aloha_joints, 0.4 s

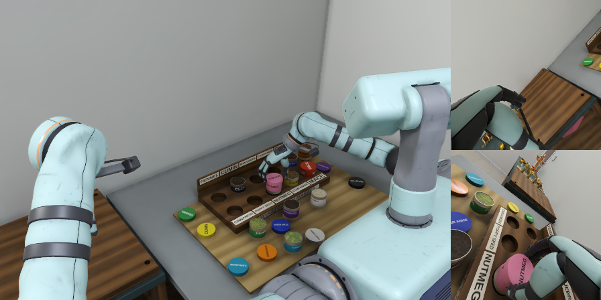R joints 50 50 -29 89 107 -86 -5, 547 -202 89, 0 0 -100, 46 89 0, 46, tips 12 11 104, 18 70 105, 3 70 105. L joints -4 100 52 109 135 -112 63, 373 418 384, 0 0 -100, -100 0 0, 81, tips 13 10 103, 18 -89 104, 3 -90 105. Torso joints 256. Base. Camera -175 517 810, 69 -50 -52, -60 -80 -2
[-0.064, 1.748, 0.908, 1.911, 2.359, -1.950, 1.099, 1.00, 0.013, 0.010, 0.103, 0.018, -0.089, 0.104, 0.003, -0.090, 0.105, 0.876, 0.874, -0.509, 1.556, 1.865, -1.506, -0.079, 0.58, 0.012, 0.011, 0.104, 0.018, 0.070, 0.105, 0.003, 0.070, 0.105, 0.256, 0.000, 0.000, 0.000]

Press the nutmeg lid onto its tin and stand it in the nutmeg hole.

[-0.064, 1.748, 0.909, 1.911, 2.359, -1.950, 1.100, 1.00, 0.013, 0.010, 0.103, 0.018, -0.089, 0.104, 0.003, -0.090, 0.105, 0.867, 0.859, -0.517, 1.539, 1.846, -1.495, -0.098, 0.39, 0.016, 0.044, 0.096, 0.017, 0.048, 0.101, 0.004, 0.059, 0.103, 0.256, 0.000, 0.000, 0.000]
